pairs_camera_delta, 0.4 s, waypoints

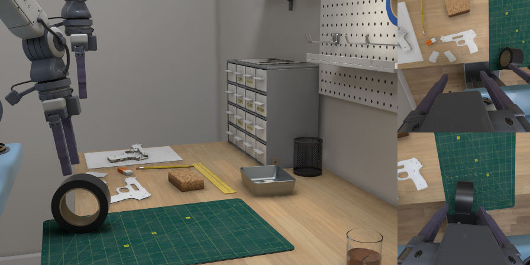R -261 63 1044, 16 97 20, 6 20 -98, 74. L -285 -101 1254, 2 98 20, 23 19 -95, 80. Camera 409, -2 -98 -20

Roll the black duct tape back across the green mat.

R: position x=+10 y=+37 z=+9 rotation rx=-0.3 ry=+0.1 rz=-0.4 | L: position x=+0 y=+0 z=+0
